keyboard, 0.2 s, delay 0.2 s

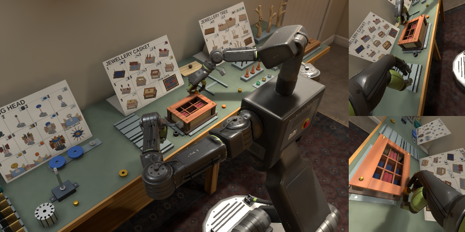R 104 1044 1347, -5 100 4, -90 -3 -43, 14, tips 17 27 106, 17 67 107, 7 43 74, -10 41 66, -21 39 59. L -62 1000 972, 1 100 0, -13 0 -99, 13, tips 15 -33 124, 23 -61 125, 6 -61 126, -9 -40 66, -21 -39 59. Base. Camera 1125, -1 67 75, 100 1 0

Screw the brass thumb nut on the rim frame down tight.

R> f1 s1 i1 q23 l1
